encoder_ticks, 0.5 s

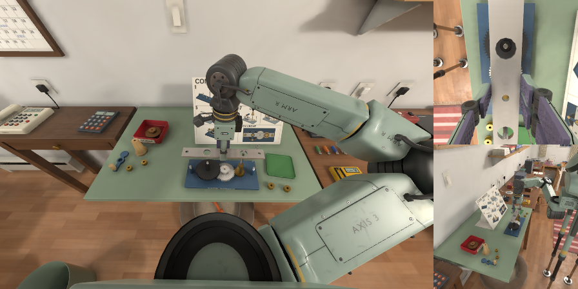R joints 73 105 -64 132 -61 98 -25, 538 -16 164, 0 0 -100, 100 -2 0, 37. Torso joints 576. Base. Head 1 49. Camera 234 1 543, 66 1 -75, 1 -100 0
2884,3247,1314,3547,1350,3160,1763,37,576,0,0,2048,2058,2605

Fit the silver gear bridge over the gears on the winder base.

2886,3212,1240,3591,1276,3117,1774,27,577,0,0,2048,2057,2605
